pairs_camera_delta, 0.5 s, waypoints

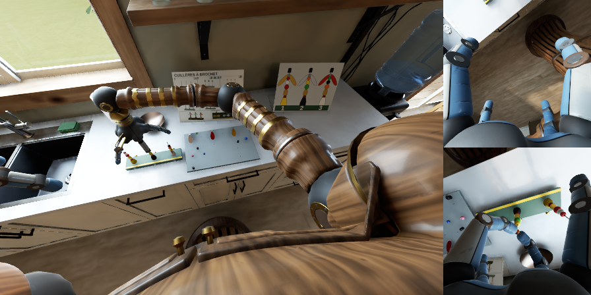R -374 -4 729, 0 55 84, -66 -63 41, 6, tips 0 -13 163, 131 0 169, 0 13 162, -131 0 169. L -410 109 244, 0 54 84, 90 -37 24, 195, tips 0 110 179, 110 0 179, 0 -110 179, -110 0 179. Base. Camera 750, 0 -54 -84

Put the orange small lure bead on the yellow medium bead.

R: position x=+0 y=+12 z=+18 rotation rx=+0.2 ry=+0.1 rz=+0.4 grip=-6 thumb thumb_x=+0 thumb_y=+3 thumb_z=-1 index index_x=-1 index_y=+0 index_z=+1 middle middle_x=+1 middle_y=-3 middle_z=-2 ring ring_x=+0 ring_y=+0 ring_z=+0 | L: position x=+0 y=+0 z=+0 ring ring_x=+0 ring_y=+0 ring_z=+0 | base forward=+0 left=+0 turn_left=+0.0
